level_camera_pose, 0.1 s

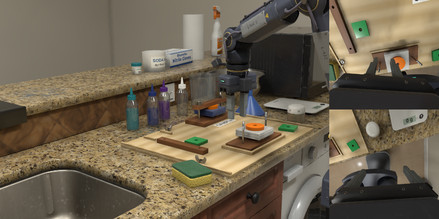R 585 222 1417, 0 100 0, 79 0 61, 110. L 209 329 1234, 0 100 0, 84 0 54, 36. Base. Camera 1347, -1 24 97, 100 2 0
R646556604500600500579500561110 L552582558500600500584500554036 B500500500

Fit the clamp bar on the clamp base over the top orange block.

L538582556499600500578500562035
